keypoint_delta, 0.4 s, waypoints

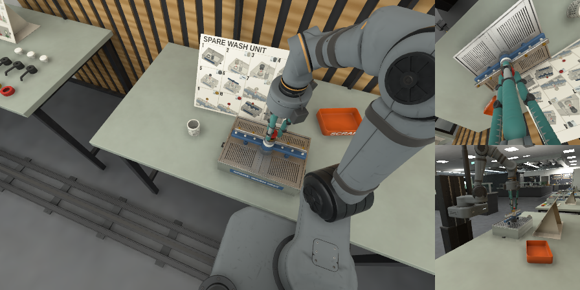R 179 570 370, 0 100 0, -98 0 22, 29. Base. Camera 1580, 0 87 49, 100 0 0

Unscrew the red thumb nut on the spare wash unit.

R500500500499500470501500530 B500500500
